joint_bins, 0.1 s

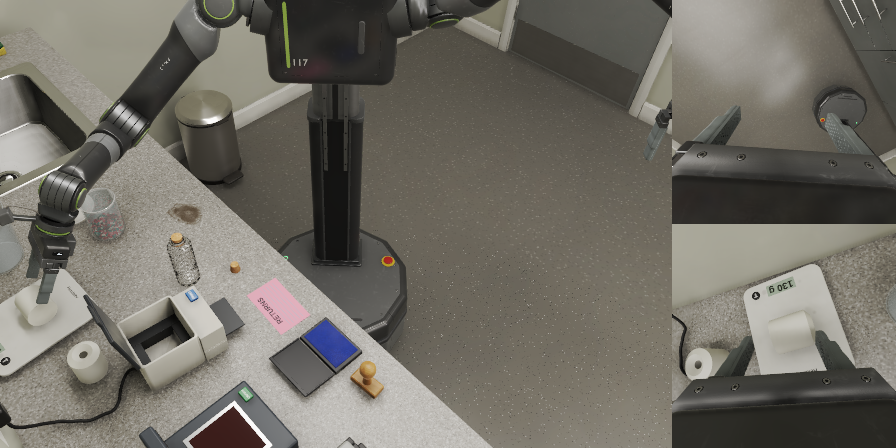R joints 25 43 79 20 -78 54, 615 -558 104, 44 -37 -82, -79 -59 -16, 80. L joints -47 141 55 -24 76 146, 470 641 365, 0 0 -100, 0 -100 0, 110. Torso joints 839. Camera 1303 71 1073, -67 -4 -74, -5 100 -1

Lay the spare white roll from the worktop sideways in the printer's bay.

131 130 124 142 126 153 185 128 128 128 128 128 128 255 128
